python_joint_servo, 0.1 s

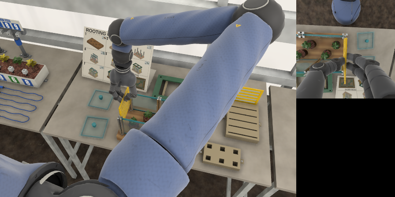R joints 100 26 -114 113 -65 2 86, 656 -41 238, -2 7 -100, 0 100 7, 0, tips 0 -11 176, 15 9 177, -15 10 178. Torso joints 915. Base. Camera 31 -343 1111, 59 17 -79, 27 -96 -1
arm.servo_j([1.747, 0.457, -1.996, 1.980, -1.129, 0.034, 1.495])
arm.gripper.move(0.000)
arm.move_thumb(0.000, -0.011, 0.176)
arm.move_index(0.015, 0.009, 0.177)
arm.move_middle(-0.015, 0.010, 0.178)
torso.move(0.915)
base.move(0.000, 0.000, 0.000)

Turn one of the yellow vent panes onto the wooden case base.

arm.servo_j([1.698, 0.449, -2.022, 1.958, -1.096, -0.019, 1.476])
arm.move_thumb(0.000, 0.009, 0.166)
arm.move_index(0.015, -0.011, 0.168)
arm.move_middle(-0.015, -0.007, 0.170)
torso.move(0.916)
